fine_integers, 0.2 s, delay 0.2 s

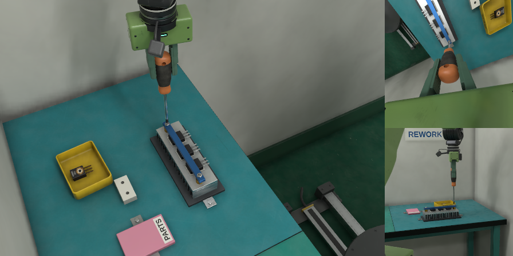R 791 -55 221, 0 0 -100, 91 41 0, 31. Base. Camera 625 533 769, 12 -64 -76, -99 -17 -1
79052,-5458,22116,17004,26373,-4,3106,0,0,0

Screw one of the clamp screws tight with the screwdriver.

78985,-5568,22195,7646,30435,18,133,2,1,-1
